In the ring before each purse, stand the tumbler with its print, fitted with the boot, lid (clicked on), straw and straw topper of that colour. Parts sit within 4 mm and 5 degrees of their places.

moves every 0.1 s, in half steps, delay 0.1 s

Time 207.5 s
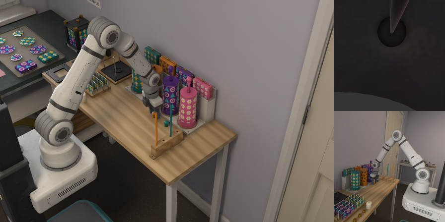C541 R487838630507600505553500415040e445702593

R500498500500500500496
hold
hold
R500500500500500500496
hold
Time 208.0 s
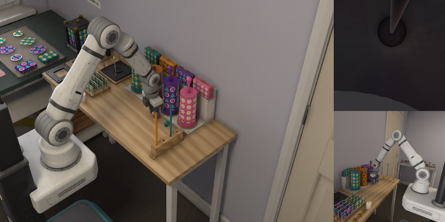C541 R487837630507600505553500415036e445702593

R500500500500500500496
hold
R500500500500500500496
hold
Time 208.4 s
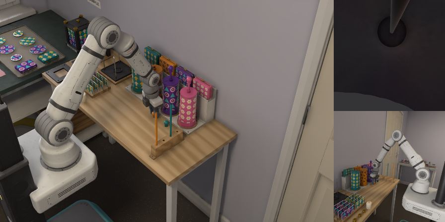C541 R487837630507600505553500415028e445702593

R500500500500500500496
hold
hold
R500498498500500500496
R500490498
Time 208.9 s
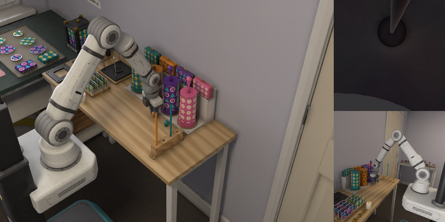C541 R487838630507600505553500415022e445702593

R500478498
R500460490500498500500
R503444476500496500500
R507430454500496500500
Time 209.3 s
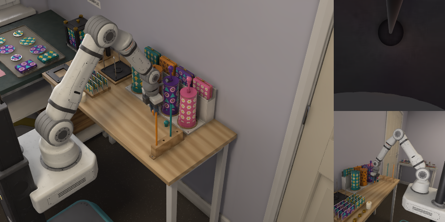C541 R488832629507600505554500416022e443699590

R510422440500494500500
R510420428498494500500
R508422424498492500500
R504422424498492500500
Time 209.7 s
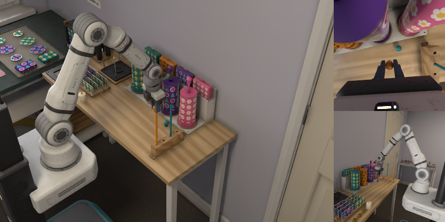C541 R490816616507600505557500418022e436690578

R502420426500494500500
R500420426500494500500
R500420426498492500500
R498420426498492500500
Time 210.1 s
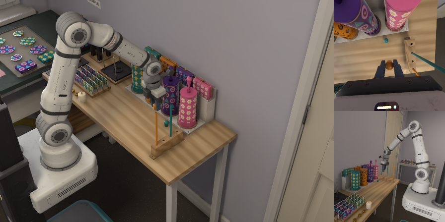C541 R490799600507600506561500421022e424682564

R498420426498494500500
R500420426498494502500
R500424428498494502500
R500436436
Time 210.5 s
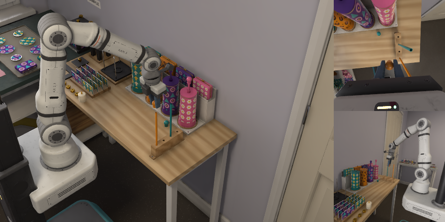C541 R490782585506600506565500424022e412678554

R501448446500498500500
R501466462
R501482476
R502492488
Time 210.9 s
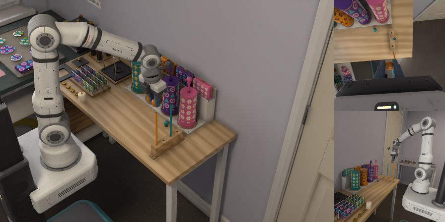C541 R490773575506600506566501425022e404676550

hold
hold
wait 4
R502500492500500500490
R504504484
